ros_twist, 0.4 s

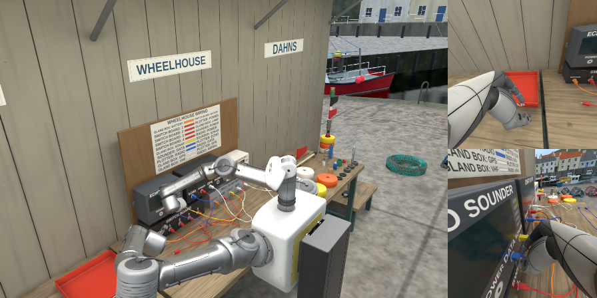R 786 -35 182, 65 -3 -76, -4 -100 1, 1, tips 17 38 133, 17 62 135, 7 49 68, -11 46 60. L 497 344 253, 17 -39 -91, -91 -41 0, 16, tips 15 -28 134, 16 -74 135, 7 -47 80, -11 -44 71. Base. Camera -441 903 1168, 61 -69 -38, -76 -65 -3

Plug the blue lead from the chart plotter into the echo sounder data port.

right_twist: {linear: {x: -0.010, y: 0.004, z: 0.003}, angular: {x: 0.00, y: 0.00, z: 0.00}}
right_gripper: {position: 0.000}
right_thumb: {thumb_x: -0.012, thumb_y: -0.095, thumb_z: 0.047}
right_index: {index_x: -0.020, index_y: 0.093, index_z: 0.057}
right_middle: {middle_x: 0.000, middle_y: 0.000, middle_z: 0.000}
right_ring: {ring_x: 0.000, ring_y: 0.000, ring_z: 0.000}
left_twist: {linear: {x: 0.000, y: 0.000, z: 0.000}, angular: {x: 0.00, y: 0.00, z: 0.00}}
left_gripper: {position: 0.016}
left_thumb: {thumb_x: 0.000, thumb_y: 0.000, thumb_z: 0.000}
left_index: {index_x: 0.000, index_y: 0.000, index_z: 0.000}
left_middle: {middle_x: 0.000, middle_y: 0.000, middle_z: 0.000}
left_ring: {ring_x: 0.000, ring_y: 0.000, ring_z: 0.000}
cmd_vel: {linear: {x: 0.000, y: 0.000}, angular: {z: 0.000}}
